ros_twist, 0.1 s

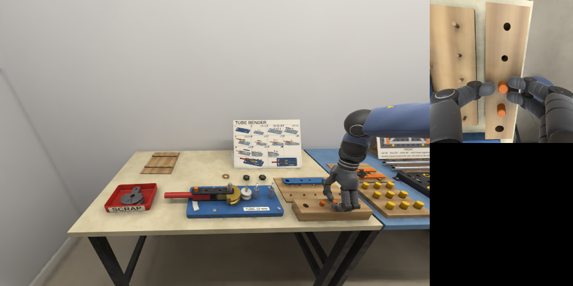R 745 -331 58, -6 -2 -100, -96 -28 6, 21, tips 0 -22 159, 15 21 160, -15 21 160. Base. Camera 145 18 585, 86 24 -44, 26 -97 -1

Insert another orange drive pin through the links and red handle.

twist: {linear: {x: 0.000, y: 0.000, z: 0.000}, angular: {x: 0.00, y: 0.00, z: 0.00}}
gripper: {position: 0.021}
thumb: {thumb_x: 0.000, thumb_y: 0.000, thumb_z: 0.000}
index: {index_x: 0.000, index_y: 0.000, index_z: 0.000}
middle: {middle_x: 0.000, middle_y: 0.000, middle_z: 0.000}
cmd_vel: {linear: {x: 0.000, y: 0.000}, angular: {z: 0.00}}
